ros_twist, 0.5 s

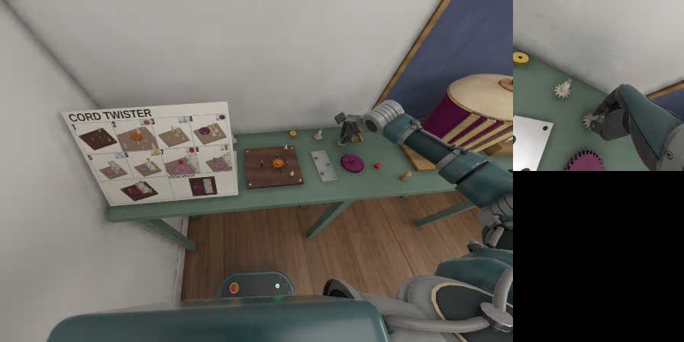R 599 -365 817, -1 0 -100, 99 -15 -1, 1, tips 15 34 124, 16 56 125, 6 44 71, -10 40 63, -21 39 56. Base. Camera 122 -8 1360, 53 -2 -85, -4 -100 0

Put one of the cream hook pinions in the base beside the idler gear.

twist: {linear: {x: -0.002, y: 0.002, z: 0.034}, angular: {x: 0.00, y: 0.00, z: 0.02}}
gripper: {position: 0.000}
thumb: {thumb_x: 0.000, thumb_y: -0.004, thumb_z: 0.002}
index: {index_x: -0.001, index_y: 0.004, index_z: 0.003}
middle: {middle_x: 0.000, middle_y: 0.000, middle_z: -0.008}
ring: {ring_x: 0.000, ring_y: 0.001, ring_z: -0.008}
little: {little_x: -0.001, little_y: 0.001, little_z: -0.005}
cmd_vel: {linear: {x: 0.000, y: 0.000}, angular: {z: 0.000}}
